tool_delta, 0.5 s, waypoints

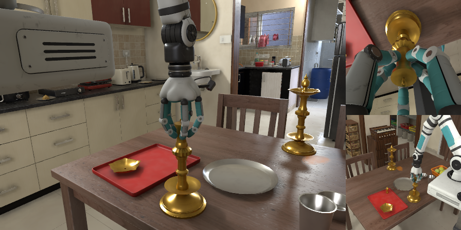R 16 209 629, 0 100 0, -44 0 -90, 24, tips 0 -20 146, 19 -6 146, 12 17 147, -12 16 146, -19 -6 146. Base. Camera 430, -1 25 97, 100 3 0

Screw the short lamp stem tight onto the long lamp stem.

R500500501500500399504t500498500i502499499m501500499r498501499l498499500
